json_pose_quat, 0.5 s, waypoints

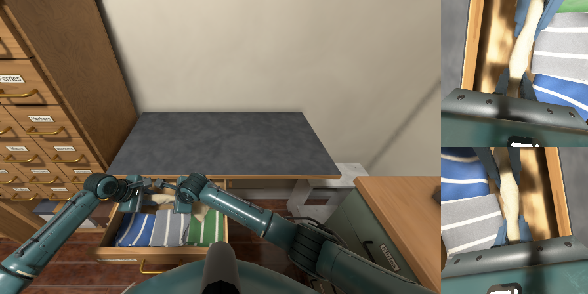R 465 159 803, 33 43 -84, 93 1 37, 18. L 469 245 804, 35 -34 -87, -93 1 -37, 22. Base. Head 0 42. Camera 113 0 1379, 74 0 -67, 0 -100 0
{"right": {"position": [0.465, 0.159, 0.803], "rotation": [0.027, -0.645, -0.710, -0.282], "gripper": 0.018}, "left": {"position": [0.469, 0.245, 0.804], "rotation": [0.014, -0.658, 0.710, -0.250], "gripper": 0.022}, "base": [0.000, 0.000, 0.000], "head": [0.001, 0.735]}

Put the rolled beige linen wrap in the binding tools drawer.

{"right": {"position": [0.474, 0.164, 0.792], "rotation": [0.024, -0.643, -0.710, -0.285], "gripper": 0.015}, "left": {"position": [0.480, 0.249, 0.793], "rotation": [0.017, -0.657, 0.710, -0.253], "gripper": 0.020}, "head": [-0.011, 0.734]}
